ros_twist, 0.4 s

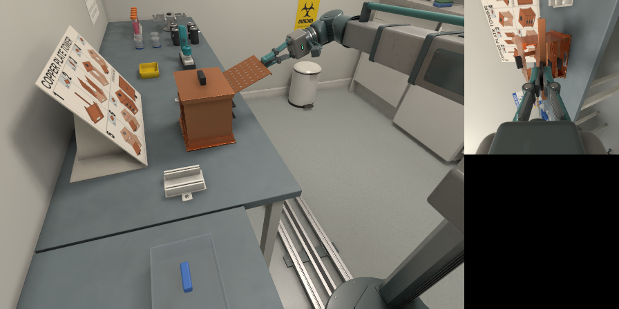R 256 -674 175, 92 1 -39, -39 0 -92, 5. Base. Camera 583 58 480, -21 -72 -66, -96 28 0

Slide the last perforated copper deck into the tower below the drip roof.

twist: {linear: {x: -0.018, y: 0.132, z: -0.079}, angular: {x: 0.00, y: -0.71, z: -0.02}}
gripper: {position: 0.000}
cmd_vel: {linear: {x: 0.000, y: 0.000}, angular: {z: 0.000}}
